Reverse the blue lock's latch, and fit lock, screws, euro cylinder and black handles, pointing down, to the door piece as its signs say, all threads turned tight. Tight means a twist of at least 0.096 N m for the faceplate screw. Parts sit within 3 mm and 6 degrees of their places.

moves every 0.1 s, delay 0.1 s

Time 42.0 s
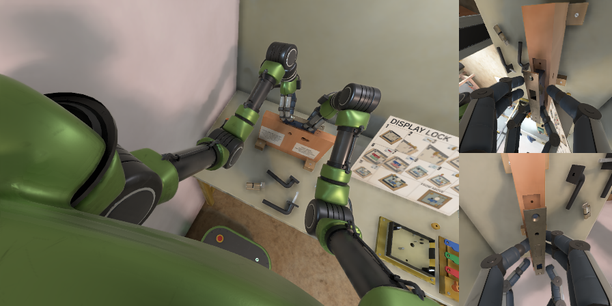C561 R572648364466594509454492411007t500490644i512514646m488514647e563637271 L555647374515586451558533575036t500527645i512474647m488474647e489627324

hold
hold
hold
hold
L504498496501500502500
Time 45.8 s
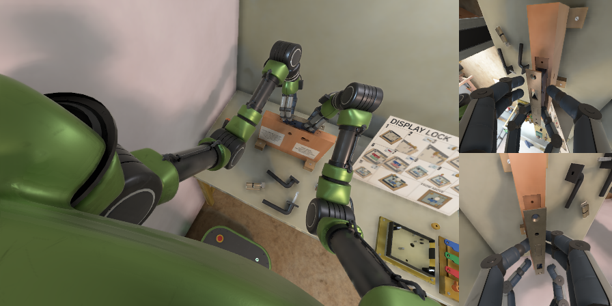C561 R572648364465593509454492411007t500490644i512514646m488514647e563637271 L555646373512587453556533576035t500526645i512474647m488474647e490628323

R500498499500500500500 L489499486
L490499489
R500498499 L491499489
L491500487
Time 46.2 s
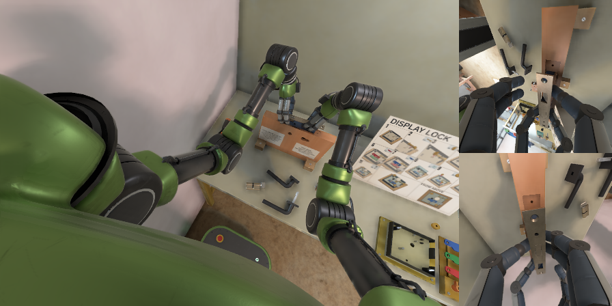C561 R572648364465593509455491411007t500490644i512514646m488515647e563637271 L552646370513588453556532576040t500532646i512474647m488474647e488631321

L492500488t500494500
L495501492t500491499
L502501502499500501500t500487499
Rt500526485i500473486 L508501511t500484498
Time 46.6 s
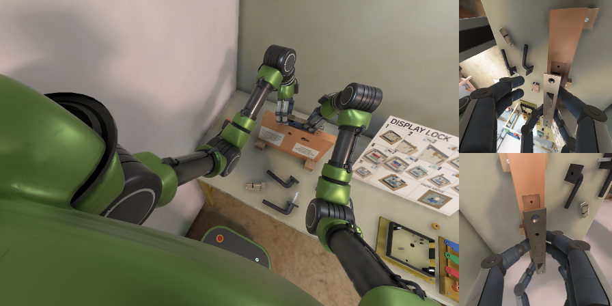C561 R572648364465593509455491411007t500490643i512514646m488515648e562637271 L551646368513588454556532576046t500537647i512474647m488474647e487632319

L513500516t500483497
L514499517t500486497
L510499512
L506499507
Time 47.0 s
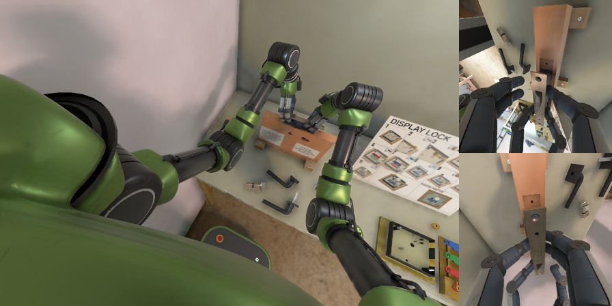C561 R572648364465593509455492411007t500490644i512514646m488514647e563637271 L555646373512587453556533576029t500520644i512474647m488474647e490627324

Lt500504501
Lt500507502
Lt500508502
Lt500505501
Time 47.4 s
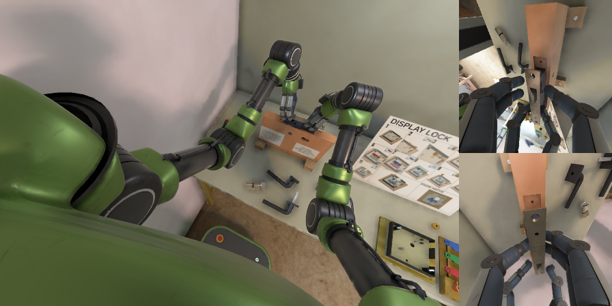C561 R572648364465593509454491411007t500489644i512514646m488514647e563637271 L556646374512587453556533576034t500525645i512474647m488474647e491627324

hold
hold
L498490498
L497482497501500499500
L494475495507498498500
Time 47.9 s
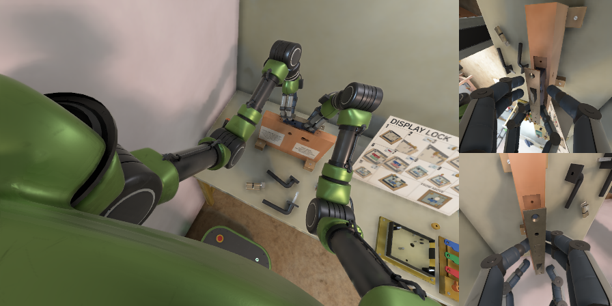C561 R572648364465593509454491411007t500489644i512514646m488514647e563637271 L555645374512587453556533576036t500527646i512474647m488474647e491626324

L492476492515497496500
L490483489526495492500
L490492487535493490500
L489499486541492488500
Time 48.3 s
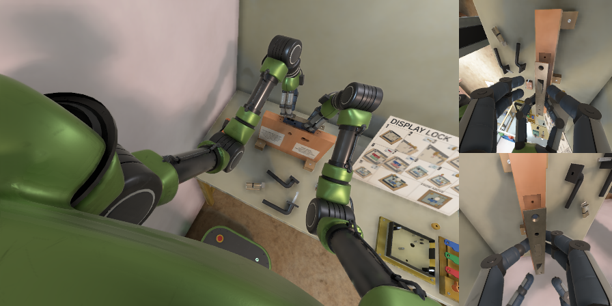C561 R572648364465593509454491411007t500489644i512514646m488514647e563637271 L553639373519593470554515583036t500527646i512474647m488474647e487634316

L489502485544491487500
L489504486545491487500
L489505486545490487500
L489505487545490487500
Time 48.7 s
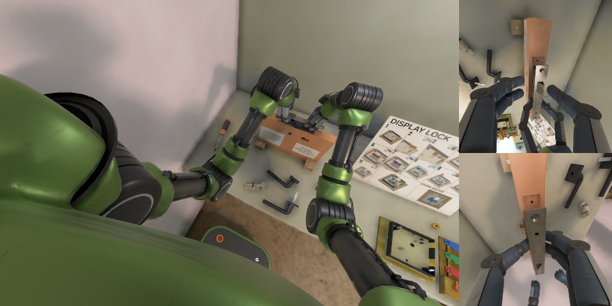C561 R572648364465593509454491411007t500489644i512514646m488514647e563637272 L551640370534593518545468584036t500527646i512474647m488474647e474649294

L490505488544491487500
L491504489540493489500
L493504489535494490500
L495506490531495492500
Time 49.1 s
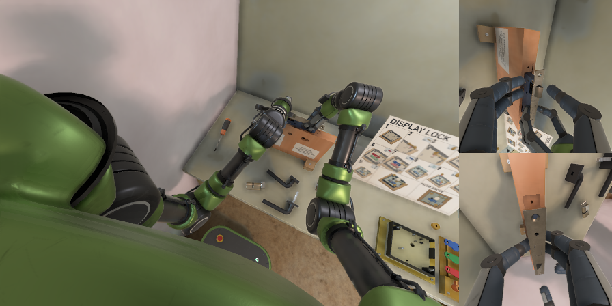C561 R573648365465593509454491411007t500489644i512514646m488514647e563637272 L547641369541569559529428564036t500527646i512474647m488474647e457655276

L499510493525497494500
L501514496519498496500
L502513498512499497500
hold
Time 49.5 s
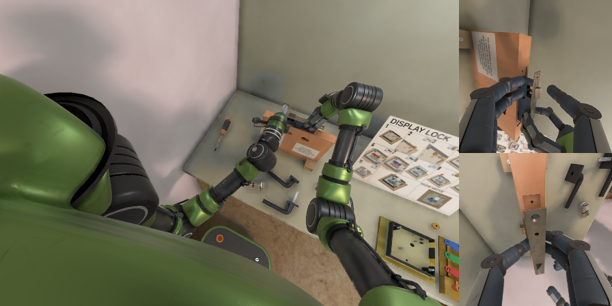C561 R573648365465593509454491411007t500489644i512514646m488514647e563637272 L547643367542548577521412544036t500527646i512474647m488474647e450655271

hold
hold
hold
hold
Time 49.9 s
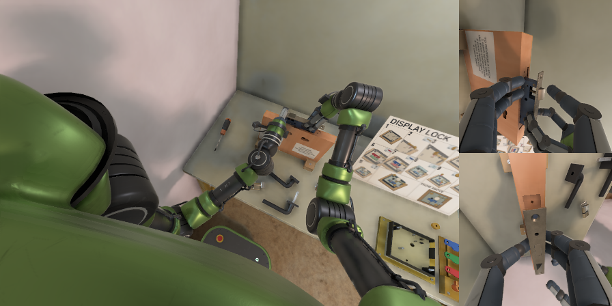C561 R573648365465593509454491411007t500489644i512514646m488514647e563637272 L547645367543545578520411541036t500527646i512474647m488474647e449655270

hold
L502499507502501505500
L505498514504501510500
L507498518506501514500
L508498517507500514500
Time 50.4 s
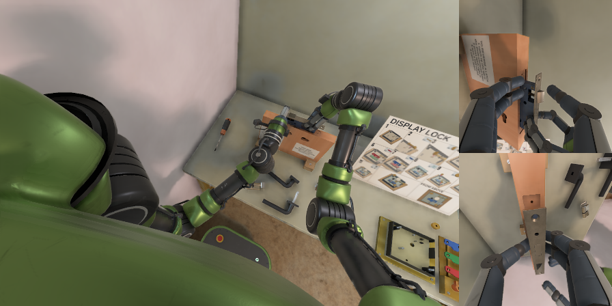C561 R573648365465593509454491411007t500489644i512514646m488514647e563637272 L548645371540546580527411537036t500527646i512474647m488474647e452655272

L507499512505500510500
L506498507
L506499502
L507499499
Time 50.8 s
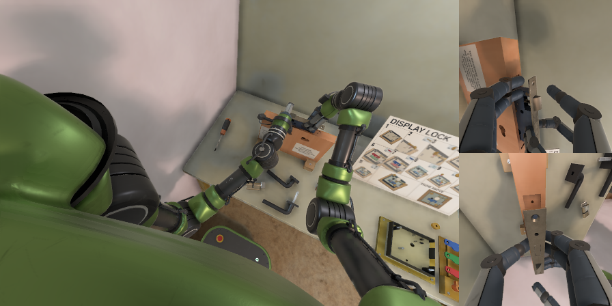C561 R573648365465593509454491411007t500489644i512514646m488514647e563637272 L550645374535546582535413534037t500527646i512474647m488472647e455655275

L508499497501500500500
L509499496m500503500
L511499495m500504500
L512499495
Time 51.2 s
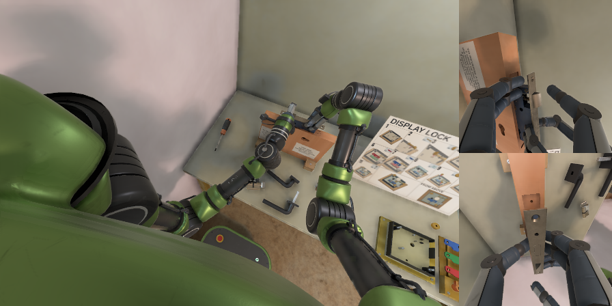C561 R573648365465593509454491412007t500489644i512514646m488514647e563637272 L552645373534545582536413533038t500527646i512474647m488471647e457655275

L515499493m500506499
L517499492m500507499
L517499492m500508499
Lm500509499
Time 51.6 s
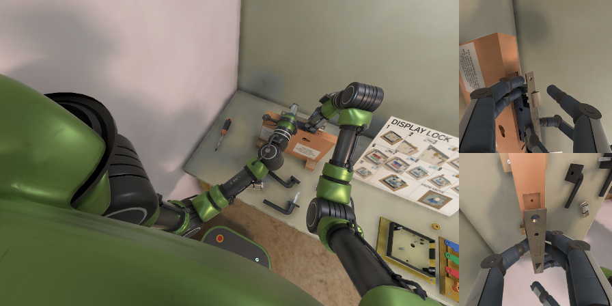C561 R574648364466594509454491412007t500489644i512513646m488514647e565637272 L554644373532545583538413532038t500527646i512474647m488469647e459655275

L516499492m500510499
Lm500511498
Lm500512498
Lm500513498
Lm500514497
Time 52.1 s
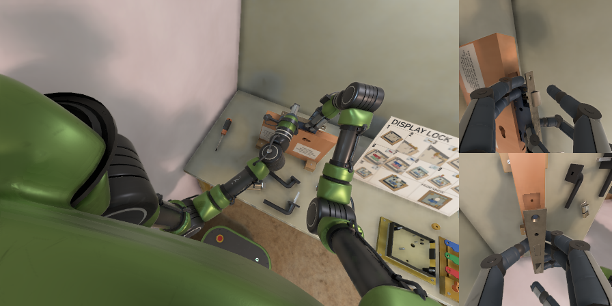C561 R574648364466594509454491412007t500489644i512513646m488514647e565637272 L554644373531545584539414532038t500527646i512474647m488470647e460655275

Lm500515497
hold
Lm500516496
Lm500517496
hold
L516499492m500517496
L511499494m500518496
L506500496
L500500496m500518495
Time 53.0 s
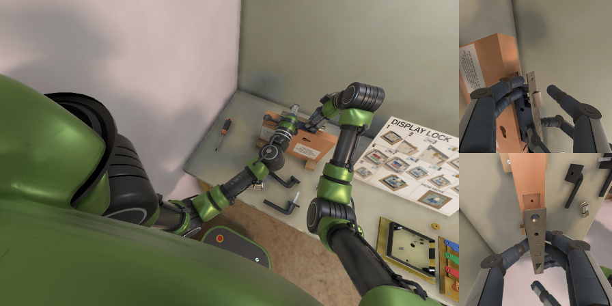C561 R574648364466594509454491412007t500489644i512513646m488513647e565637272 L554645372532545583539414532037t500527646i512474647m488473647e459655275

L495499494498502494500m500517495
L492499485496501491500
L491498477495501488500
L491499480m500496502
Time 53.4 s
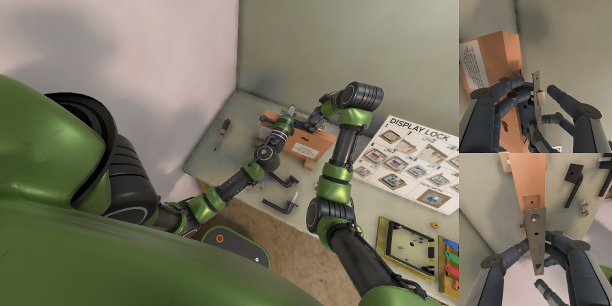C561 R572648365465593509455491411007t500489644i512513646m488514647e563637272 L550645370537546581533412535029t500527646i512474647m488488642e453655273

L494499487497500494500m500488504
Lm500487504
Lm500491502
hold
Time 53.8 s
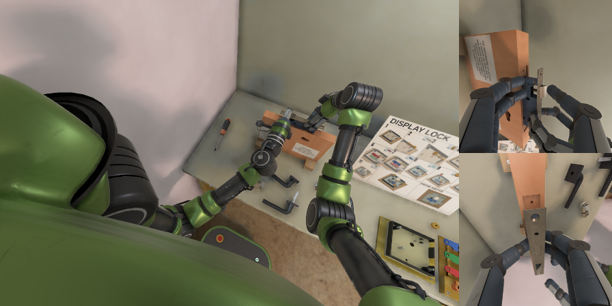C561 R573648365465593509454491411007t500489644i512513646m488514647e563637272 L549645367539546580529412537035t500527646i512474647m488476647e451655271

hold
hold
R498500499498500494500 L493496494499500497500t500508500i500492500m500492500
R497503499497500487500 L486494489497500495500t500512500i500488500m500487500
R496505499496500481500 L481492486496500494500
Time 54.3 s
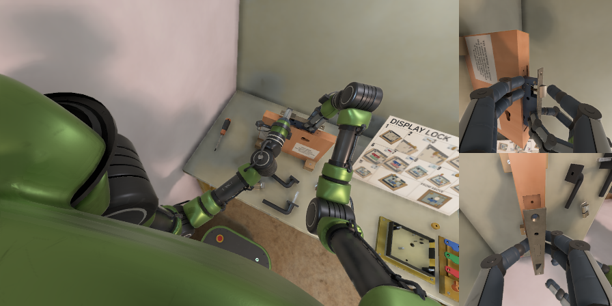C561 R572648365468594508454492412007t500489644i512513646m488514647e562637273 L548644366540546579527411538043t500531646i512471647m488471647e449655270

R496506498495500478500 L481492486495500494500
R497506498495500478500 L486494490
R498506498495500479500t500527484m500476488 Lm500499500
R499506498496500485500 L498499497
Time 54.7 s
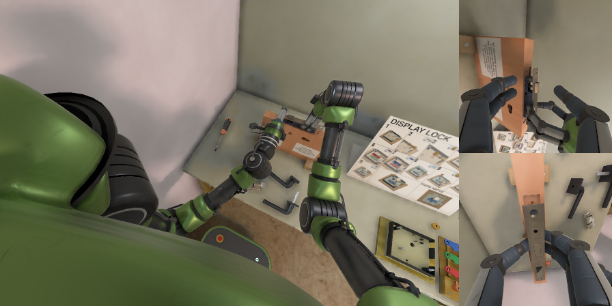C561 R572650365490599503453498412007t500489644i512513646m488513647e557637274 L543642363542547577522412542059t500539646i512463647m488462647e445655268

hold
Rm500477491
hold
hold
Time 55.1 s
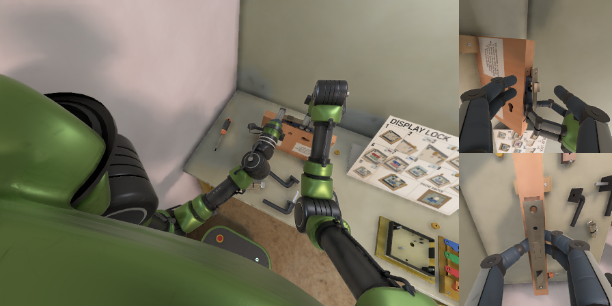C561 R572651365499600500453500412007t500489644i512514647m488514646e555637274 L543642362542548577522412542060t500539646i512462647m488462647e445655268

hold
R501504498t500521489i500478490m500482494
Rt500507497i500492497m500494498
Rt500499500i500501500m500501500
Rt500498500i500502500m500502500
